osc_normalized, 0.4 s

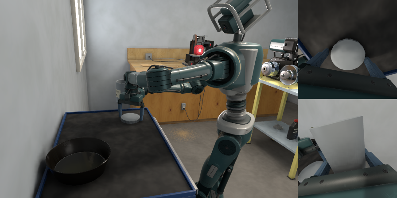R 566 246 73, 43 90 -12, 90 -43 1, 89. L 430 346 19, 1 1 -100, 98 20 1, 110. Camera -179 1167 483, 49 -80 -34, -85 -53 3

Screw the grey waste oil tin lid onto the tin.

[0.000, 0.000, 0.000, 0.000, 0.000, 0.000, -0.35, -0.003, -0.002, -0.021, 0.000, 0.000, 0.000, -1.00]
